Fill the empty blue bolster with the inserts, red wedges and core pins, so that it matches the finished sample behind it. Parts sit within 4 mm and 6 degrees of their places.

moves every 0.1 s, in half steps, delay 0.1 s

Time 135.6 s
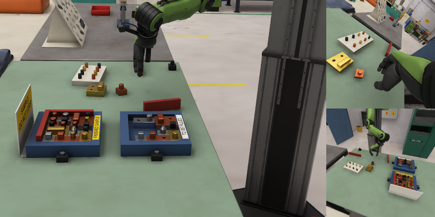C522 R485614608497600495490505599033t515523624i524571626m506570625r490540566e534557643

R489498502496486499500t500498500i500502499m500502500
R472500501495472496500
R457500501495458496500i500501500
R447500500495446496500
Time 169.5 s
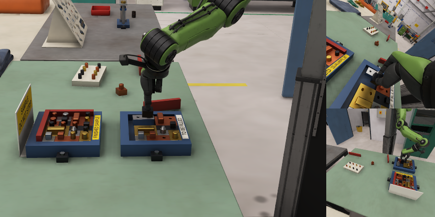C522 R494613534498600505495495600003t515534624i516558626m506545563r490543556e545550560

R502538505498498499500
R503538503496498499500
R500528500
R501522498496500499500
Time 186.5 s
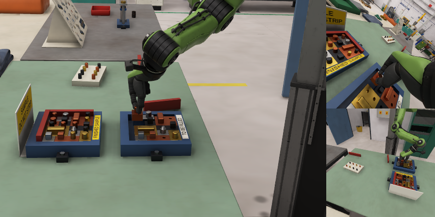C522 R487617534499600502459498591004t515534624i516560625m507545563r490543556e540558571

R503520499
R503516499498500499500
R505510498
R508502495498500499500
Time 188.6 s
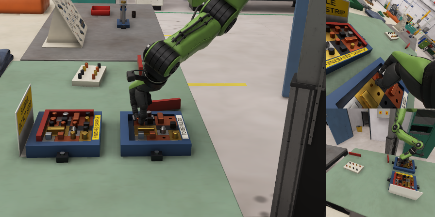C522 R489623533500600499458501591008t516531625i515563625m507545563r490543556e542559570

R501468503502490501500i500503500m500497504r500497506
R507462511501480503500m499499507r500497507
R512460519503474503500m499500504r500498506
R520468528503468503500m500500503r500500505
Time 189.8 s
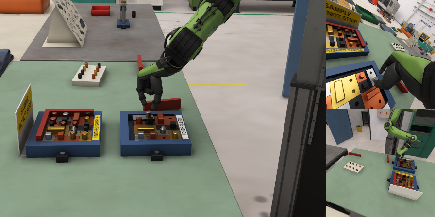C522 R495616543497600501430497571013t516527625i515566625m506543573r490540566e544556592

hold
hold
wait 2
R498510499499484497500
R498520499497474497500
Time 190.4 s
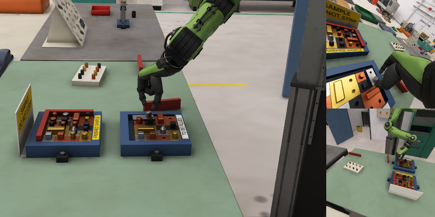C522 R495617543497600501430497572013t516527625i515566625m507543574r490540566e544557592

R499524502497492497500
R500522500499516497500
R501516498500520500500
R501508498500512500500
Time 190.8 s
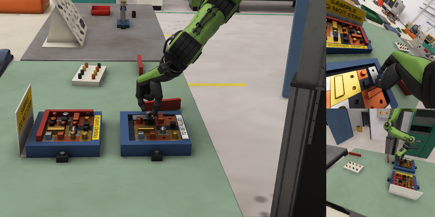C522 R495621544500600500427500568013t516527625i515566625m507543574r490540566e545557592

R501504498500506500500
hold
hold
Rt500505500i500496500
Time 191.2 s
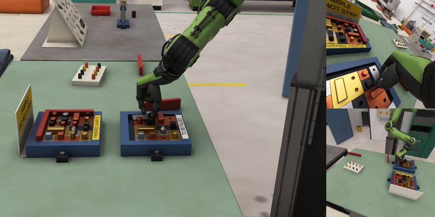C522 R495623543500600499431500573013t516527625i515566625m507543574r490540566e545558590

hold
Rt500505500i500496500
Rt499505500i500495500
Rt499505500i500495500
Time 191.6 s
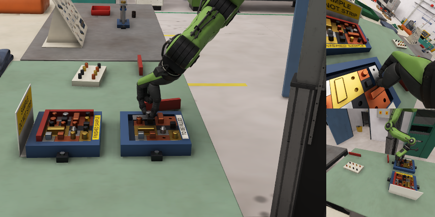C522 R495623543500600500431500573007t516531625i516563625m507543574r490540566e545558590

Rt500505500i499500500
Rt500503499i500496499
Rt501507497i502491497m500500498r500500499
Rt501511496i502486496m500500497r500500497
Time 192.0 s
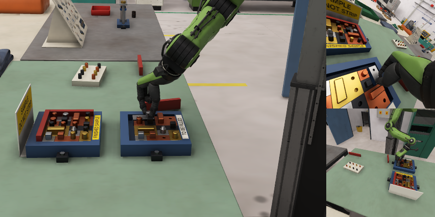C522 R495622543500600500431500573004t515534625i515562626m506544574r490540566e545558590

Rm500500497
Rt501512496i502487496m500500497r500500497
Rm500500497r500500497
Rm500500497
Rm500500497r500500497
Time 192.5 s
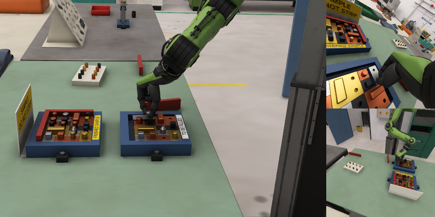C522 R495623543500600500431500573003t515534624i516560626m507544570r490540562e545558590

hold
R501498496500506500500m500500497r500501497
R503498492500512500500
R503500491500514500500m500500497r500501498
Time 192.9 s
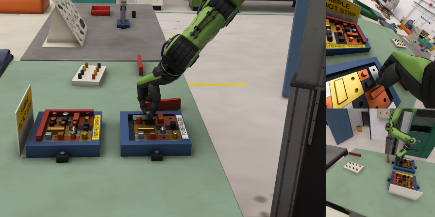C522 R495622543500600500434500575003t515534624i516560626m507544566r490541558e545558589

R504500489500514500500
R503498491500514500500t501510497i501490496m500501498r500501499
R503498491500512500500t501509498i501491497m500501498
R505500493500508500500i501490497r499501499
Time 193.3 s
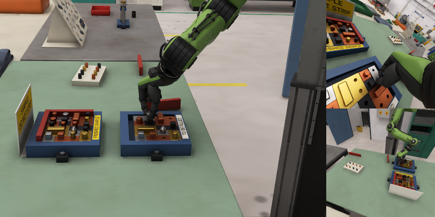C522 R495622541500600500442500581003t515535624i516561625m507545564r490542556e545559585

Rt502510497i502489496
Rt502511497i502487496
hold
Rt502508497i501490497
Rt501503499i501497499
R502500501500498500500t500499500i500501500
R502500501500496500500t500498500i500502500
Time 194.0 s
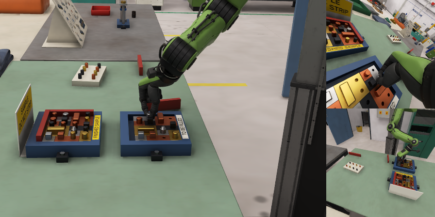C522 R496623540500600500444500583003t514535624i516562626m507545563r489543556e545560583

R499498502t500496500i499503500
R497498501500498500500t500497500
R497498501500498500500i500501500
R500488500500494500500t500498500i500499500m500500502r500499502
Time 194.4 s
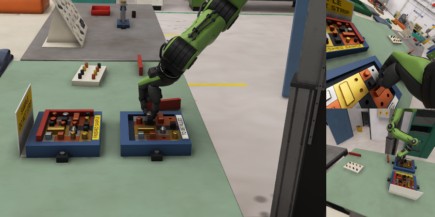C522 R496622541500600500442500582008t514532624i515565626m507545563r489543556e545560584

R500474500501490503500
R502468501501488503500r500499504
R502470501501490503500t501499500m500497505r501499505
R500478500501492503500m500499504r501499506
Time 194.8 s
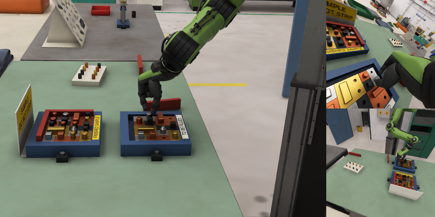C522 R495618541498600500437499578010t514530624i515564626m507545564r489542558e544558587

R500486500r500499505
R501494498500498500500m500500502r500499504
R501498498m499500502
hold
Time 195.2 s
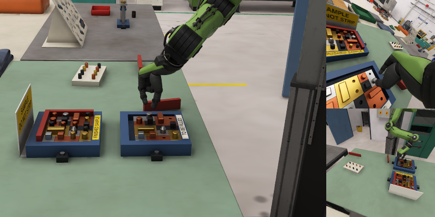C522 R495614541497600500434498575009t515530624i515564626m507543568r490540565e543557589

Rm500500502
Rm500500502
Rm500500502
Rm500500502
Rm500500502
Rm500500502
Rt500496501i500506501m500500505
Rt500483502i501519502m499505523
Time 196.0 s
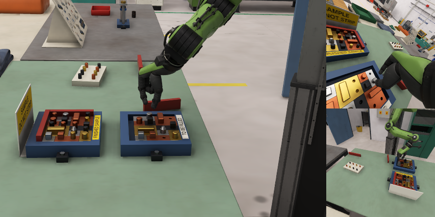C522 R495614541497600500434498575009t515530624i515564626m506543573r490540566e543557589

Rt500469501i504531501m497527544
Rt500465498i506533497m497554545
Rt500473497i506523496m499553528
Ri505511497m503536507
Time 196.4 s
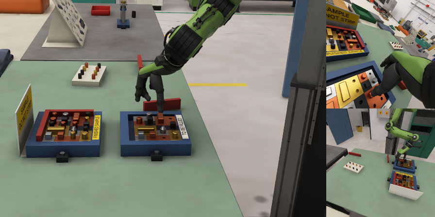C522 R495614541497600500434498575077t515497625i520598626m503579623r490540566e543557589

Rm503518500
hold
hold
Rm500501500 B499500500
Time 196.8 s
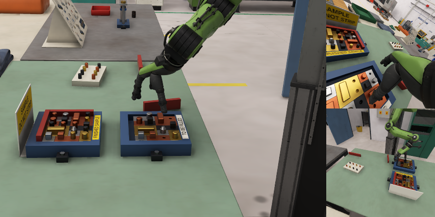C522 R495614541497600500434498575096t515488623i523605625m506606625r490540566e543557589

B491500498
B477500496
B462500499
B452499502
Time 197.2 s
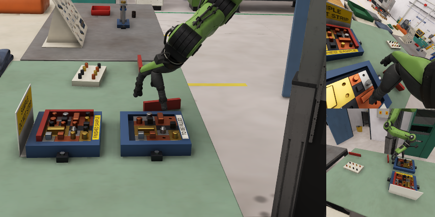C522 R497615549498600501436498577096t515488623i524605624m506606625r490540566e546557595

B447499500
B448499498
B456499498
B470499499
